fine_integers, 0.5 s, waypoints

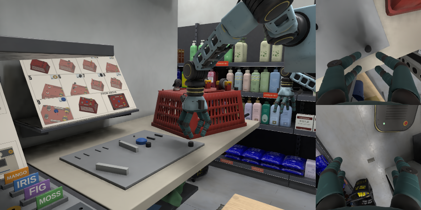R 333 -301 47, 0 0 -100, 0 100 0, 112, tips 19 -66 131, 19 66 131, -19 66 131, -19 -66 131. L 204 491 66, 0 0 -100, -13 -99 0, 31, tips 19 24 131, 19 -23 131, -19 -24 131, -19 24 131. Base. Camera -417 1023 303, 84 -51 -17, -52 -85 0
33328,-30104,4676,0,-31399,5,11170,1857,-6585,13116,1857,6570,13121,-1857,6570,13121,-1857,-6570,13121,20397,49106,6599,-31348,2059,13,3086,1867,2363,13126,1857,-2343,13130,-1857,-2380,13118,-1857,2381,13082,0,0,0

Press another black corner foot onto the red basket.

33327,-30092,4679,-1,-31403,15,11170,1857,-6583,13117,1857,6567,13123,-1857,6567,13123,-1857,-6567,13123,20401,49171,2689,-31347,2057,20,3088,1868,2366,13123,1857,-2354,13126,-1857,-2391,13114,-1857,2385,13076,5,-1,2
